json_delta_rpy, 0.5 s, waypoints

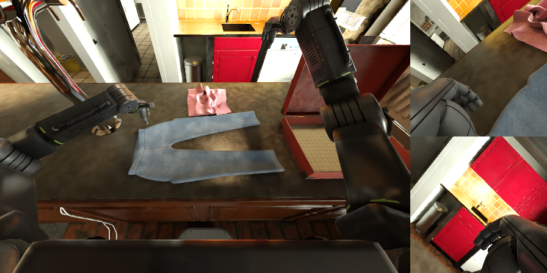R 752 -237 353, 39 0 -92, 92 3 39, 40, tips 13 14 104, 18 66 105, 3 68 105, -10 68 102, -23 70 92. L 585 270 109, 0 0 -100, -98 -21 1, 49, tips 13 -9 105, 18 -70 105, 3 -71 105, -10 -71 102, -23 -75 91. Base. Head 0 52. Camera 131 0 551, 61 0 -79, 0 -100 0

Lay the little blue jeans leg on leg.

{"right": {"position": {"x": -31.5, "y": -3.0, "z": -97.5}, "rotation": {"roll": -0.3, "pitch": 10.9, "yaw": 3.4}, "grip": 0.55, "thumb": {"thumb_x": 0.0, "thumb_y": -3.3, "thumb_z": -0.1}, "index": {"index_x": 0.4, "index_y": 1.0, "index_z": 0.0}, "middle": {"middle_x": 0.0, "middle_y": -0.2, "middle_z": 0.0}, "ring": {"ring_x": 0.0, "ring_y": -0.2, "ring_z": 0.0}, "little": {"little_x": -0.1, "little_y": -0.2, "little_z": 0.0}}, "left": {"position": {"x": 13.0, "y": 8.6, "z": -19.8}, "rotation": {"roll": 0.2, "pitch": -0.2, "yaw": 2.3}, "grip": 0.52, "thumb": {"thumb_x": 0.0, "thumb_y": -2.4, "thumb_z": 0.1}, "index": {"index_x": 0.0, "index_y": 1.5, "index_z": 0.1}, "middle": {"middle_x": 0.0, "middle_y": 2.7, "middle_z": -0.1}, "ring": {"ring_x": 0.0, "ring_y": 2.1, "ring_z": 0.0}, "little": {"little_x": -0.2, "little_y": 4.9, "little_z": 0.4}}, "base": {"forward": 0.0, "left": 0.1, "turn_left": 0.0}, "head": {"pan": 0.2, "tilt": -0.2}}
